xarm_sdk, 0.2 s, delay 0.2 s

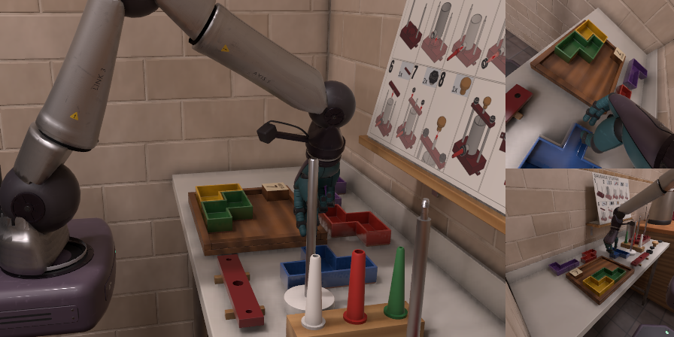R 501 38 63, 0 -30 -95, 1 95 -30, 16, tips 15 31 124, 23 62 126, 6 62 125, -10 40 66, -22 39 60. Base. Camera 238 -846 457, 17 94 -29, 98 -18 0
arm.set_servo_cartesian([500.8, 37.5, 63.0, -162.5, 0.0, 179.6])
arm.set_gripper_position(144)
arm.move_thumb(15.3, 31.1, 124.1)
arm.move_index(23.5, 62.4, 125.5)
arm.move_middle(5.9, 62.3, 125.1)
arm.move_ring(-9.8, 40.3, 66.0)
arm.move_little(-21.5, 39.3, 59.6)
base.move(0.0, 0.0, 0.0)

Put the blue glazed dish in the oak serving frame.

arm.set_servo_cartesian([502.2, 34.6, 59.7, -162.5, 0.0, 182.0])
arm.move_thumb(15.3, 31.3, 124.9)
arm.move_index(22.8, 61.9, 125.8)
arm.move_middle(5.9, 62.2, 125.1)
arm.move_ring(-9.7, 39.9, 65.3)
arm.move_little(-21.4, 39.2, 59.7)
base.move(-0.1, 0.1, 0.0)
